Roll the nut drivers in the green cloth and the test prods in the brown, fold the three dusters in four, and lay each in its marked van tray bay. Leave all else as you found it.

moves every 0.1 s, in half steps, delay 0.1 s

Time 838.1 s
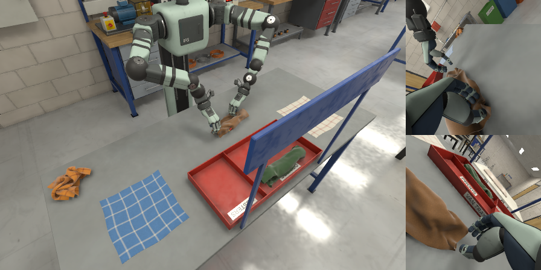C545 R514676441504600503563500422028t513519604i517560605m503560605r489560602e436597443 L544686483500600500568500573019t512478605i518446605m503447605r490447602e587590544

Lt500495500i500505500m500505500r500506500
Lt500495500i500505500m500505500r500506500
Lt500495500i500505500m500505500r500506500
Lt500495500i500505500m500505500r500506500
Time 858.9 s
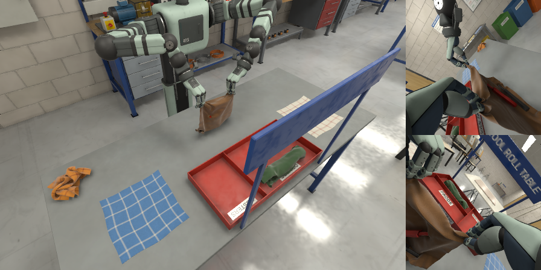C545 R498633434509599495567490426000t512533604i518543606m504543606r489538602e413576445 L533636461491599490567513573000t513469605i518458605m506459606r490462602e583565542

R484482503495500497500 L488480502496500506500
R484484503494500496500 L487482504495498504500
R484484503496500495500 L484482503495498504500
R484482503497500497500 L484482503495500504500
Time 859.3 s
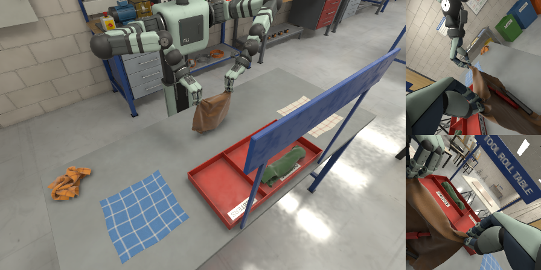C545 R494629434513599491566485427000t512533604i518543606m504543606r489538602e406576448 L529632461488598486565519573000t513469605i518458605m506459606r490462602e584565543

R484482503495500497500 L486482502495500504500
R484484503495500497500 L488482502496498506500
R484482503497500497500 L486482502496498506500
R484482503497498497500 L486482502495500504500
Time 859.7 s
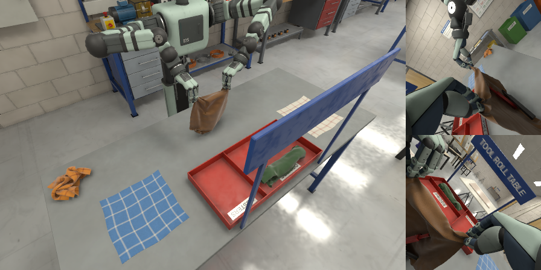C545 R491626434515598488566482427000t512533604i518543606m504543606r489538602e403575449 L527629461485597483564523573000t513469605i518458605m506459606r490462602e584564544

R484484503497498497500 L486482502495500504500
R490490503497500497500 L492488502
hold
hold
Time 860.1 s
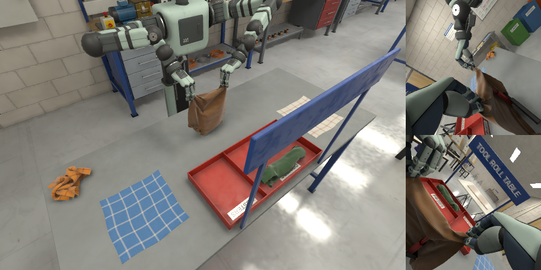C545 R488623434517598486566478428000t512533604i518543606m504543606r489538602e398576451 L524626461483597481564526573000t513469605i518458605m506459606r490462602e584564544

hold
hold
hold
R499496504
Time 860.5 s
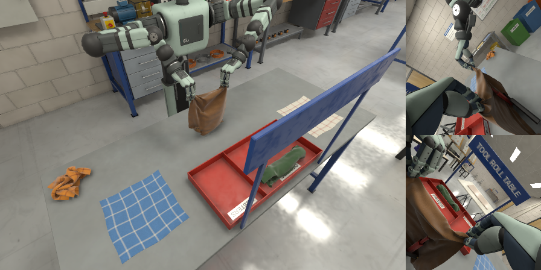C545 R489624434517598486566479428000t512533604i518543606m504543606r489538602e398576451 L524626461483597481564526573000t513469605i518458605m506459606r490462602e584564544

L499498503
R501496504
hold
hold
